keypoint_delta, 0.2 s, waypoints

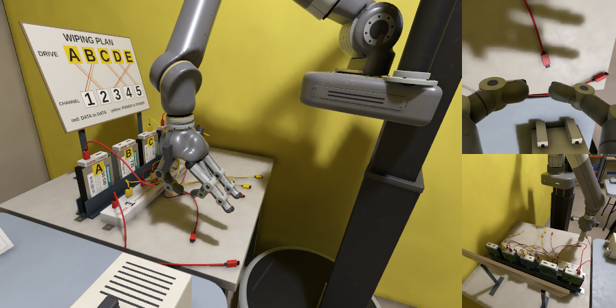R -86 326 491, 8 100 0, 93 -7 -36, 21, tips 0 -23 158, 30 122 160, 0 21 160, -30 124 157. Base. Camera 454, 3 39 92, 100 -8 0

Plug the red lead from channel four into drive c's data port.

R515541497498500490494502510t500500500i500504496m500500500r500499501 B500500500
